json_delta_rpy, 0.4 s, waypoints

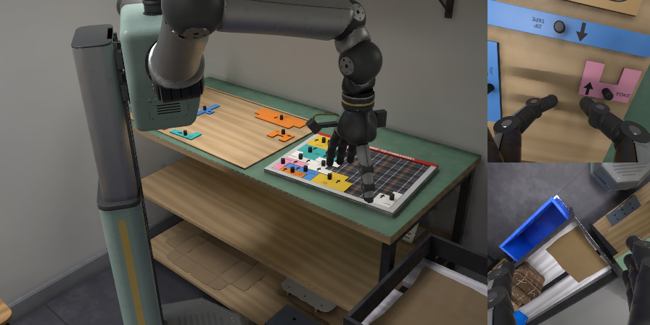R 382 -499 340, 0 0 -100, 0 100 0, 126, tips 0 -75 145, 23 74 147, 0 74 147, -23 74 147. L 124 793 73, 0 -1 -100, -65 76 -1, 25, tips 0 22 144, 23 -103 129, 0 -21 146, -23 -102 129. Base. Camera 13 -1349 873, 15 86 -48, 98 -20 -5

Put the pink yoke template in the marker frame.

{"right": {"position": {"x": -0.1, "y": 0.3, "z": -0.2}, "index": {"index_x": 0.0, "index_y": -0.1, "index_z": 0.0}, "middle": {"middle_x": 0.0, "middle_y": -0.1, "middle_z": 0.0}, "ring": {"ring_x": 0.0, "ring_y": -0.1, "ring_z": 0.0}}, "left": {"position": {"x": -35.0, "y": 52.1, "z": -10.5}, "rotation": {"roll": 0.8, "pitch": 0.3, "yaw": 3.3}, "thumb": {"thumb_x": 0.0, "thumb_y": 0.2, "thumb_z": -0.1}, "index": {"index_x": 0.0, "index_y": -0.3, "index_z": 0.1}, "middle": {"middle_x": 0.0, "middle_y": -0.7, "middle_z": -0.1}, "ring": {"ring_x": 0.0, "ring_y": 0.1, "ring_z": 0.1}}, "base": {"forward": -0.1, "left": 0.1, "turn_left": 0.0}}
